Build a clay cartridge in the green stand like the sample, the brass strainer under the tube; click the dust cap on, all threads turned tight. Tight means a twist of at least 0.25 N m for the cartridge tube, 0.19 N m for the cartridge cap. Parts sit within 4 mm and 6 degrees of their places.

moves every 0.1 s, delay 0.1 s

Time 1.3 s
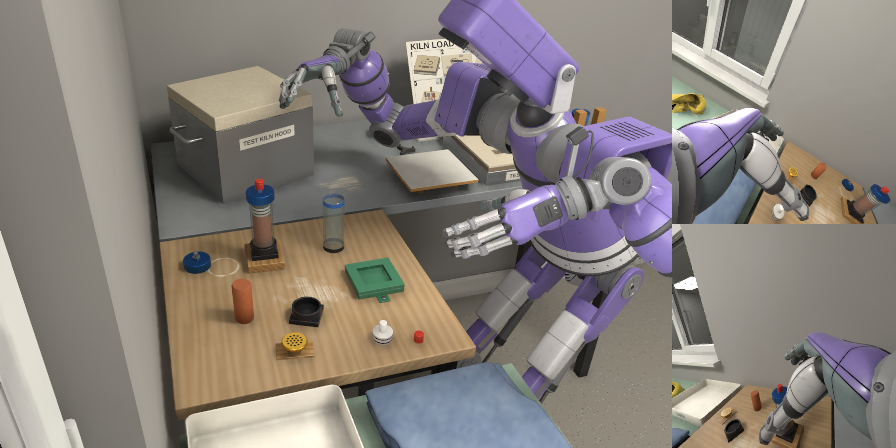C533 R486630566501562422411465472096t515488623i521606624m504606625r487607622e535673639 L549633454431550552561503579096t515512623i521394624m504394625r487393622e654657429

hold
R500497500 L500497500
R501489500e504486506 L501489500e498493500
R501480501e507475509 L501480501500500501500e497485500
R501474501500500501500e507469509 L501474501e498479500
R500477500e505472506 L500477500e499477500
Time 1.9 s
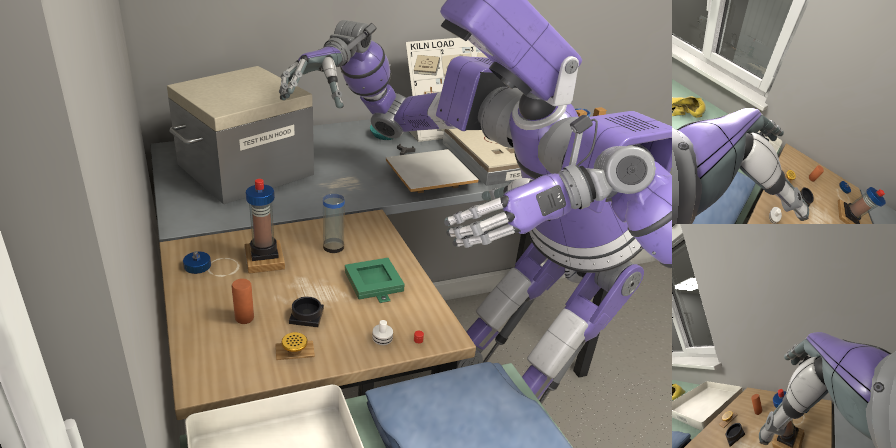C533 R486622566500562422411464472096t515488623i521606624m504606625r487607622e536664642 L549626455431550552561503579096t515512623i521394624m504394625r487393622e653651428

R499483499e506477504 L499482499e499482501
R499492499500500499500e505486503 L499492499500500499500e499491501
L499500499e498499501
R499501500
hold
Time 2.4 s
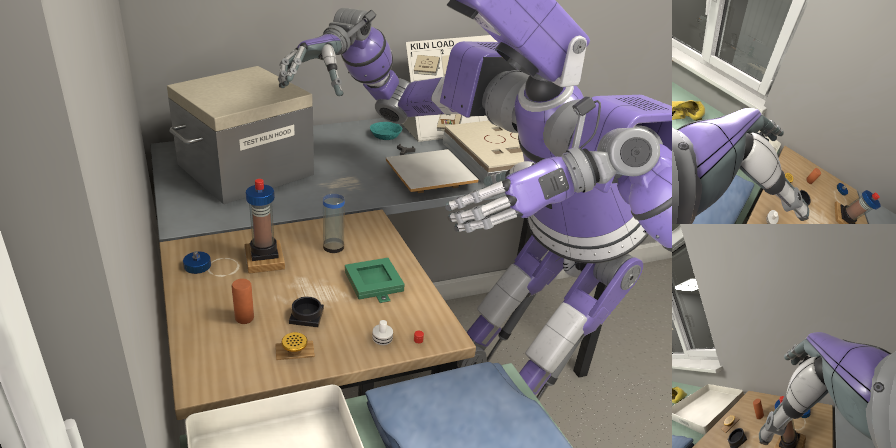C533 R486618566501562422411465472096t515488623i521606624m504606625r487607622e538658643 L549622454431550552561503579096t515512623i521394624m504394625r487393622e653647429

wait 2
R500500500 B504499507
B513497523
B523494540
B528493548
B525494543
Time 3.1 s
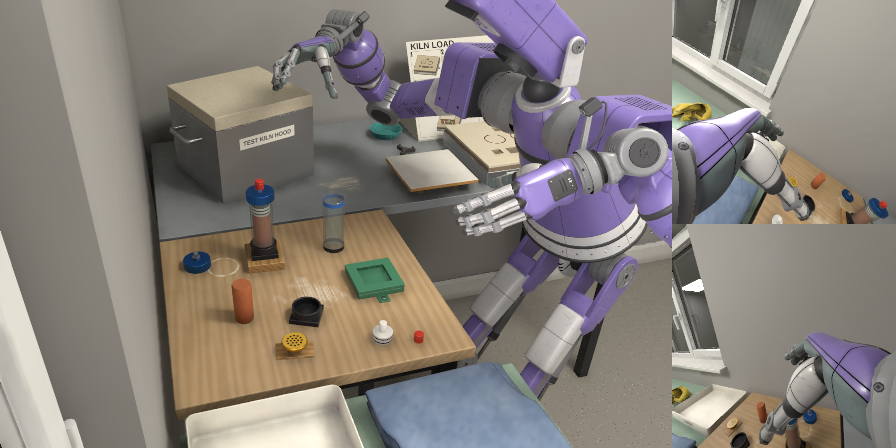C533 R479618554506562422413465465096t515488623i521606624m504606625r487607622e522658633 L551621448427550546555503583096t515512623i521394624m504394625r487393622e656647431

B514496526
hold
hold
hold
hold
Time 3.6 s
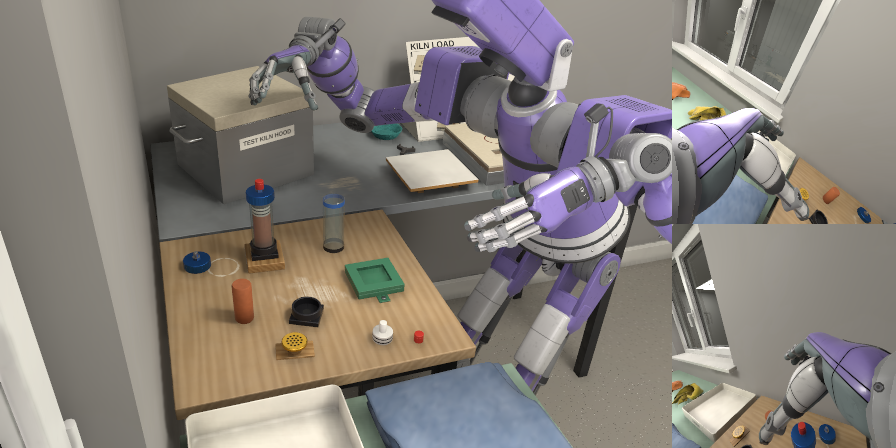C533 R474618544512562422416465459096t515488623i521606624m504606625r487607622e515658628 L552621443424550542550503587096t515512623i521394624m504394625r487393622e658647432

hold
hold
hold
hold
R500500500
